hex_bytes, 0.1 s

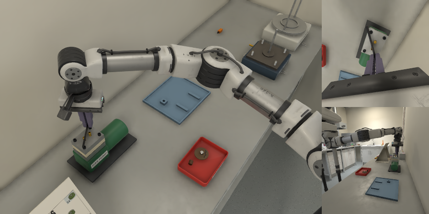R -197 699 549, 1 100 0, -100 1 4, 4. Base. Camera 866, 2 75 66, 100 -3 0

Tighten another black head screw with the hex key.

7F98107F48017FF8E2FFF800800800
